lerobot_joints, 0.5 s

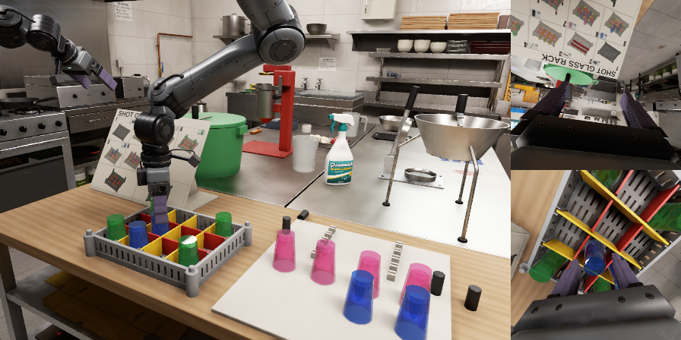R joints 55 14 -118 98 -56 -39 40, 225 -48 941, 1 0 -100, -76 -65 -1, 58. L joints -29 56 -2 138 -13 -53 66, 423 309 1216, 77 0 -64, 0 100 0, 94. Torso joints 715. Base. Camera -406 -550 1307, 88 36 -31, 38 -92 3
{"right_j1.pos": 54.6, "right_j2.pos": 14.2, "right_j3.pos": -118.1, "right_j4.pos": 97.8, "right_j5.pos": -56.3, "right_j6.pos": -39.1, "right_j7.pos": 40.1, "right_grip.pos": 62, "left_j1.pos": -28.6, "left_j2.pos": 56.3, "left_j3.pos": -1.9, "left_j4.pos": 137.6, "left_j5.pos": -12.8, "left_j6.pos": -53.2, "left_j7.pos": 66.5, "left_grip.pos": 100, "t1.pos": 715.1, "forward.pos": 0.0, "left.pos": 0.0, "turn_left.pos": 0.0}

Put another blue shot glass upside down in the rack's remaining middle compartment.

{"right_j1.pos": 59.7, "right_j2.pos": 31.0, "right_j3.pos": -122.9, "right_j4.pos": 112.7, "right_j5.pos": -50.9, "right_j6.pos": -41.9, "right_j7.pos": 34.0, "right_grip.pos": 65, "left_j1.pos": -28.5, "left_j2.pos": 56.2, "left_j3.pos": -2.0, "left_j4.pos": 137.6, "left_j5.pos": -12.8, "left_j6.pos": -53.2, "left_j7.pos": 66.4, "left_grip.pos": 100, "t1.pos": 715.2, "forward.pos": -0.2, "left.pos": 0.1, "turn_left.pos": 0.0}
